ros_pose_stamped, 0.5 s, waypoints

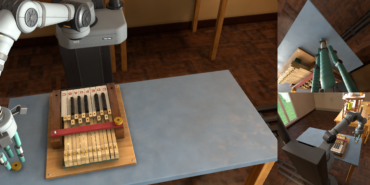R 609 -261 50, 0 -1 -100, -3 -100 1, 37. Base. Camera 1217 46 840, -73 13 -67, 18 98 0
pose: {position: {x: 0.6085, y: -0.2608, z: 0.0501}, orientation: {x: 1.000, y: -0.017, z: -0.002, w: 0.006}}
gripper: {position: 0.0371}
base: {forward: 0.0000, left: 0.0000, turn_left: 0.000}

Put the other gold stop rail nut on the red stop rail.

pose: {position: {x: 0.6082, y: -0.2622, z: 0.0191}, orientation: {x: 1.000, y: -0.017, z: -0.003, w: 0.006}}
